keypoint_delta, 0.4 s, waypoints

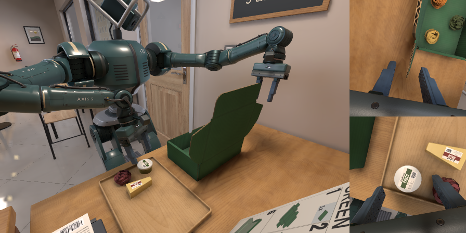R -129 356 494, 24 96 -10, -39 1 -92, 82. L 327 184 591, -17 97 -16, -62 2 78, 41. Base. Camera 1235, -1 40 92, 100 2 0

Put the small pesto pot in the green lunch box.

R501545500494501484506501514 B500500500
